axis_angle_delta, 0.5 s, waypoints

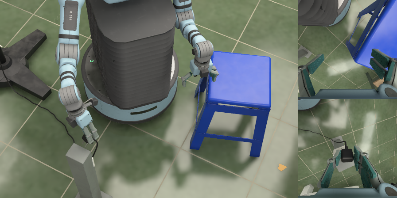R 522 -303 612, 20 14 -97, 87 43 24, 36. L 357 212 502, 0 0 -100, 0 100 0, 120. Camera 1339 -333 2172, -49 16 -86, 30 95 1

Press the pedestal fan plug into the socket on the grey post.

right position: -1.9 1.5 -1.7; rotation: -0.74 -0.45 0.50 20.4; gripper: 2.2
left position: 0.0 0.0 0.0; rotation: -0.06 -1.00 -0.05 0.1
